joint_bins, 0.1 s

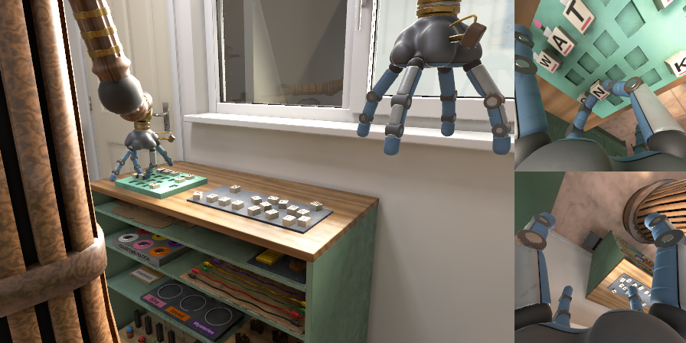R joints 87 87 -121 132 66 -70 -40, 416 -417 320, 0 0 -100, 0 100 0, 195, tips 0 -110 179, 109 0 179, 0 109 179, -109 0 179. L joints -2 13 62 82 -15 -84 42, 419 650 47, -2 10 -99, 18 -98 -10, 22, tips 0 20 179, 136 0 165, 0 -22 179, -136 0 165. Torso joints 621. Base. Camera -180 -648 419, 66 70 -26, 73 -69 -1

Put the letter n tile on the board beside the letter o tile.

128 128 128 128 128 128 128 255 128 128 128 128 128 128 128 128 128 128 128 128 128 128 128 127 128 129 128 10 128 128 128 128 128 128 128 128 128 128 128 128 128 128 128 128
